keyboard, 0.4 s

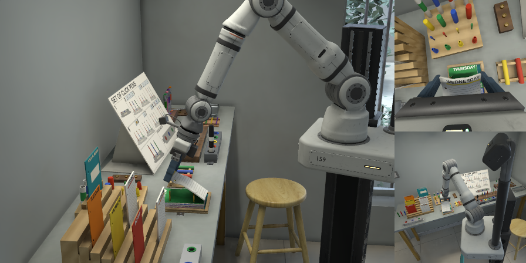R -84 649 1518, -39 92 -7, 15 14 98, 94. Base. Camera 1531, 0 32 95, 100 0 0

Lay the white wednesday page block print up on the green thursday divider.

> d4 f15 w13 e10 l13 x1
